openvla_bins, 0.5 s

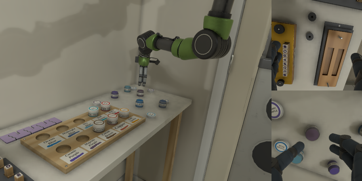R 32 -49 1097, -10 95 29, 2 29 -96, 46, tips 0 -32 145, 12 31 147, -12 32 147. L -480 160 219, 2 94 34, 87 16 -47, 126, tips 0 75 145, 12 -74 147, -12 -74 147. Base. Camera 378, 8 -95 -31

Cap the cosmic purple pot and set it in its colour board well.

168 118 192 128 125 126 93 128 128 128 128 128 128 128 128 128 128 128 128 128 128 128 255 128 128 128 128 128 128 128 128 128 128 128 128
